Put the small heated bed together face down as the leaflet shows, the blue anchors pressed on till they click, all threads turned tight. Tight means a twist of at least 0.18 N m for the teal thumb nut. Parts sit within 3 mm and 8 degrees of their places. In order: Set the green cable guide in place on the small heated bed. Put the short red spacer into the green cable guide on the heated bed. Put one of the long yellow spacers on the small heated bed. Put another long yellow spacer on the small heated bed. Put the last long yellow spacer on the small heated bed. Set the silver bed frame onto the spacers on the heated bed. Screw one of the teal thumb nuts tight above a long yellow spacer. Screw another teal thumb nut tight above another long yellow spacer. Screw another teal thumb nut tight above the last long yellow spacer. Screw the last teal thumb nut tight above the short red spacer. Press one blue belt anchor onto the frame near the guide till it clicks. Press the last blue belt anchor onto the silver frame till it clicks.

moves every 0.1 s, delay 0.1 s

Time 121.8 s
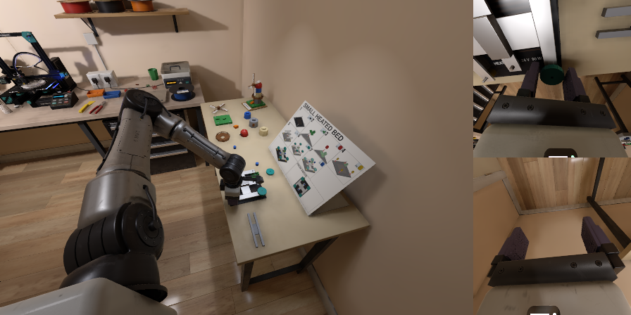C545 R555633216500600500470500595094e575600138 L497657351500600500493500400044e429568368 E573545

L500500500500498500500
L500501500500481500500
L500501500500460500500
L500501500500447500500
L500500500500444500500
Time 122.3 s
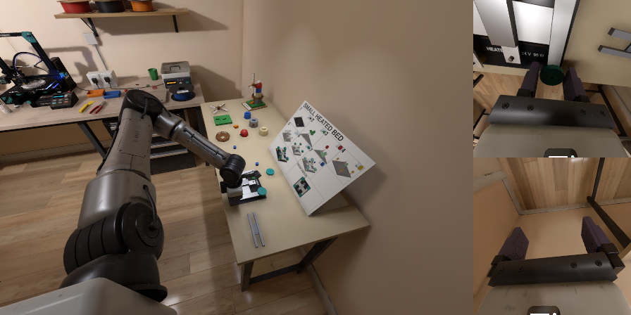C545 R555633216500600500470500595094e575600138 L497657351500600500531500405044e429568368 E573545

L500500500500444500500
L500500500500444500500
L500500500500444500500
L500500500500443500500
L500500500500443500500
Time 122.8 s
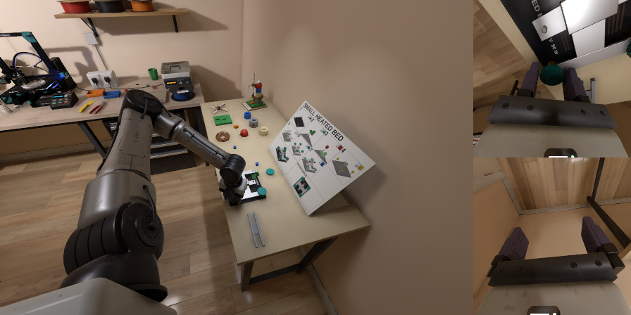C545 R555633216500600500470500595094e575600138 L497657351500600500599500486044e429568368 E573545

L500500500500444500500
L500500500500444500500
L500500500500444500500
L500500500500444500500
L500500500500444500500
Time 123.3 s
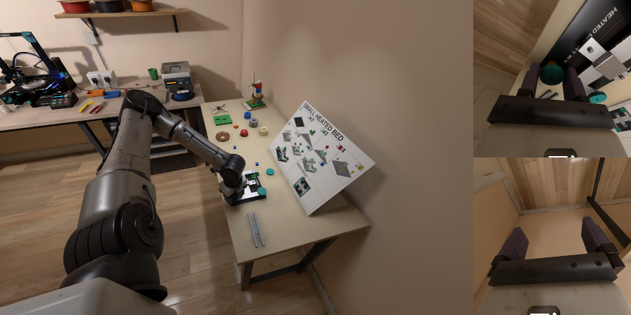C545 R555633216500600500470500595094e575600138 L497657351500600500571500570044e429568368 E573545

L500500500500444500500
L500500500500443500500
L500500500500443500500
L500500500499444500500
L500500500499444500500
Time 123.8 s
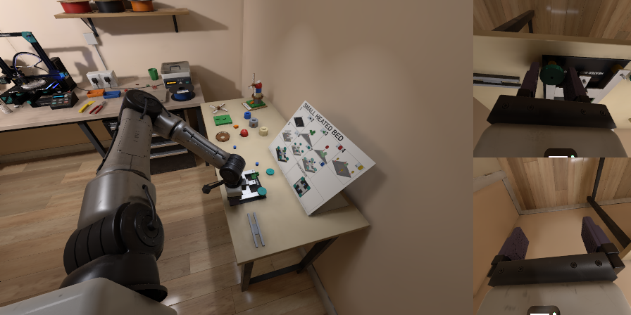C545 R555633216500600500470500595094e575600138 L497657351500600500477500597044e429568368 E573545

L500500500500444500500
L500500500500444500500
L500500500500444500500
L500500500500443500500
L500500500500444500500
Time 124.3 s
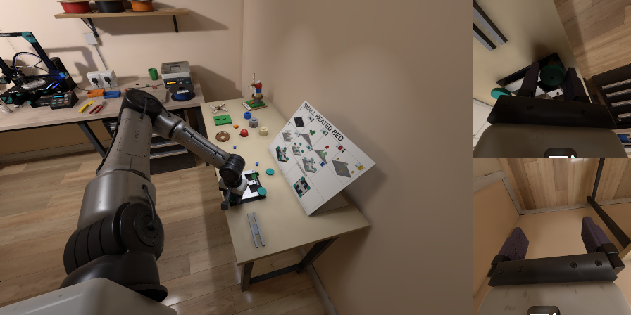C545 R555633216500600500470500595094e575600138 L497657352500600500405500532044e429568368 E573545

L500500500500444500500
L500500500500443500500
L500500500500443500500
L500500500500445500500
L499500500500462500500
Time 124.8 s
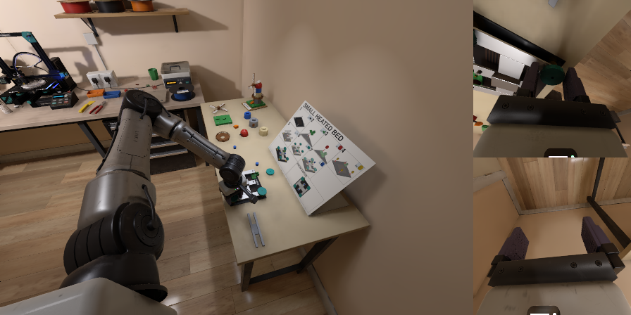C545 R555633216500600500470500595094e575600138 L497657352500600500423500436044e429568368 E573545

L499500500500484500500
hold
L500500500500500500460
L500500500500500500460
L500500500500500500460
hold
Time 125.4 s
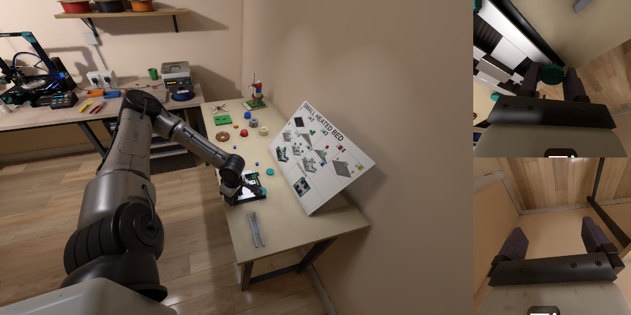C545 R555633216500600500470500595094e575600138 L497657352500600500441500419042e429568368 E573545

L500500500500500500462
hold
L500500500500502500500
L500500500500519500500
L500500500500540500500
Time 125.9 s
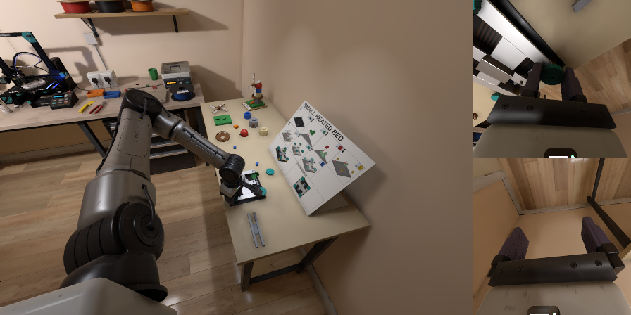C545 R555633216500600500470500595094e575600138 L497657352500600500438500421037e429568368 E573545

L500500500500553500500e498503500
L500500500500556500500
L500500500500556500500
L500500500500556500500
L500500500500556500500
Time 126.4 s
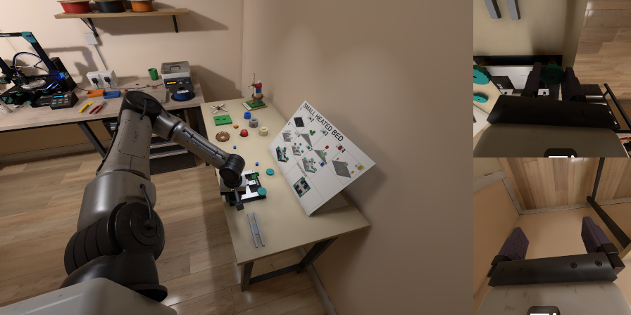C545 R555634216500600500470500595094e574600138 L497658352500600500400500505037e429569368 E573545

L500500500500557500500
L500500500500557500500
L499500500500557500500
L499500500500556500500
L499500500500556500500
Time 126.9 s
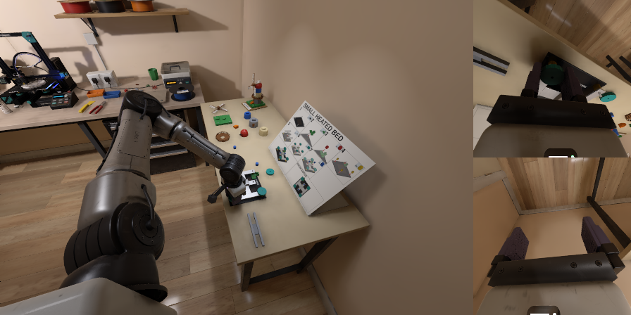C545 R555633216500600500470500595094e574600138 L497658352500600500452500588037e429569368 E573545

L500500500500556500500
L500500500500557500500
L500500500500557500500
L500500500500556500500
L500500501500556500500
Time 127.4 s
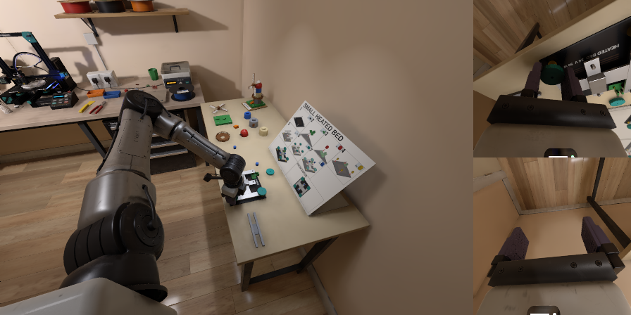C545 R555633216500600500470500595094e575600138 L497658351500600500550500587037e429569368 E573545

L500500501500556500500
L500500501500557500500
L500500501500557500500
L500500501500556500500
L500500501500556500500
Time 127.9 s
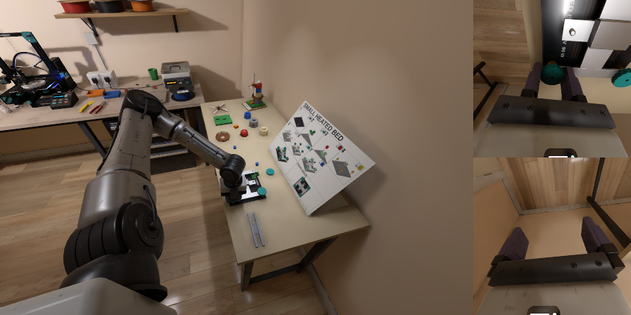C545 R555634216500600500470500595094e575600138 L497658351499600500600500503037e430568368 E573545

L500500501500557500500
L500500501500557500500
L501500501500556500500
L501500501500556500500
L501500501500556500500
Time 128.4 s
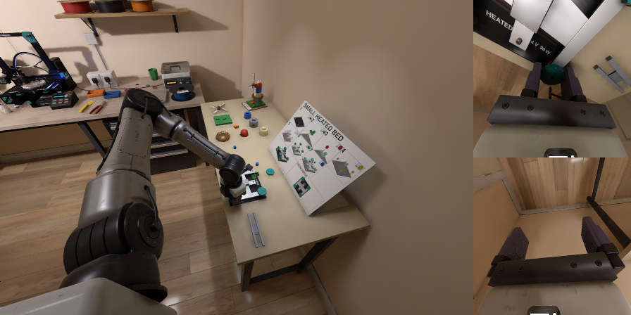C545 R554634216500600500470500595094e575600138 L497658351500600500555501416037e430568368 E573545

L501500501500555500500
L501500500500538500500
L501500500500517500500
hold
hold
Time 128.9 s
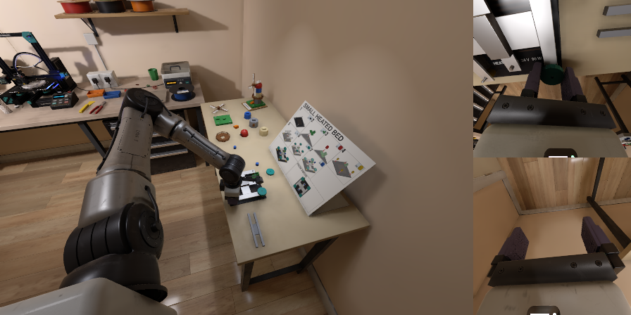C545 R555634216500600500470500595094e575600138 L497658351500600500493500400037e430567368 E573545

L501500500500500500510
L501500500500500500507
hold
hold
hold
hold
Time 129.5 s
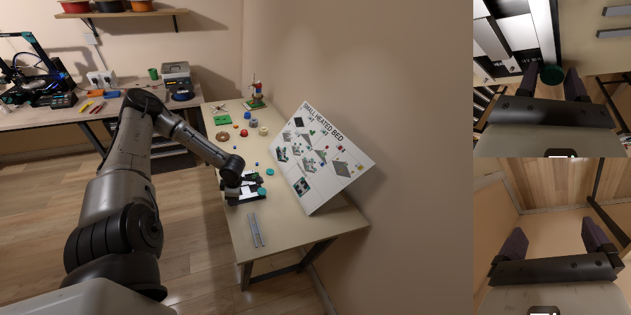C545 R555633216500600500470500595094e574600138 L497658352500600501492501400044e430567368 E573545

L500500500500498500500
L500500500499481500500
L500500500499460500500e497502500
L500500500500447500500
L500500500501444500500
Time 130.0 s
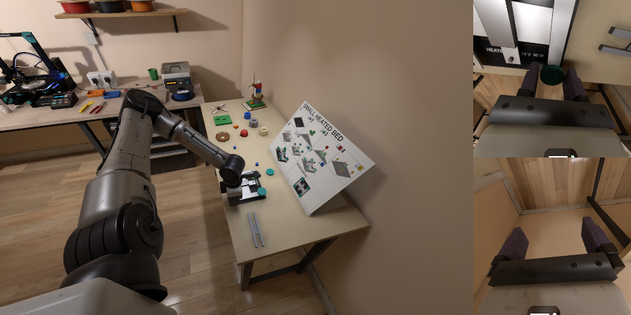C545 R555634216500600500470500595094e574600138 L497658352500600500539500408044e429568368 E573545

L499501500500444500500
L500500500500444500500
L500499500500443500500
L500500499500443500500
L500500500500444500500
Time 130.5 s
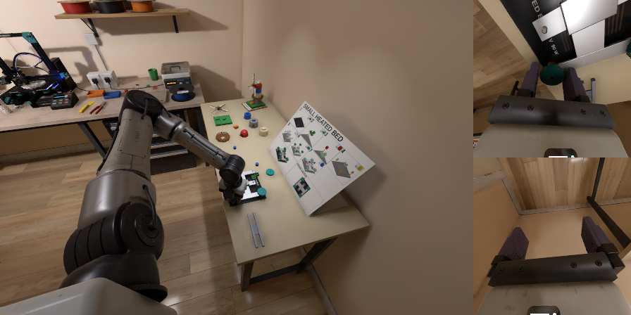C545 R555634216500600500470500595094e574600138 L497658352500600500597500476044e429569368 E573545

L500500500499444500500
L500500500499444500500
L500500500500443500500
L501500500500444501500
L501500500500444501500
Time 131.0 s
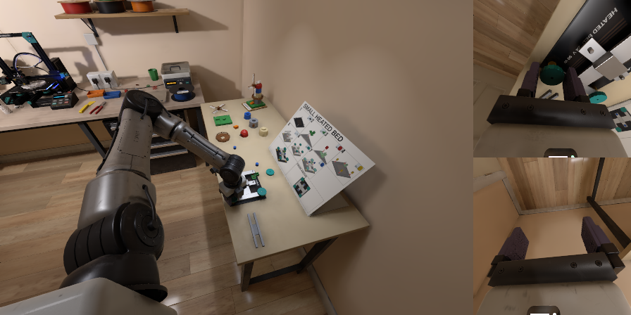C545 R555634216500600500470500595094e574600138 L497658352500600500571500570044e429569368 E573545

L500500500500444500500
L500500500500444500500
L500500500500443500500
L500500500500443500500
L500500500500444500500
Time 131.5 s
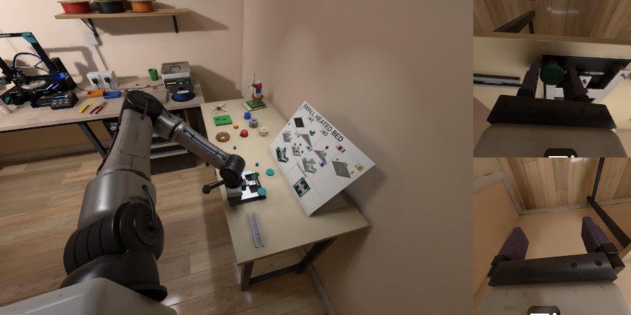C545 R555634216500600500470500595094e574600138 L497658351500600500468500595044e429569368 E573545

L500500500500444500500
L500500500500444500500
L500500500500444500500
L500500500500444500500
L500500500500443500500
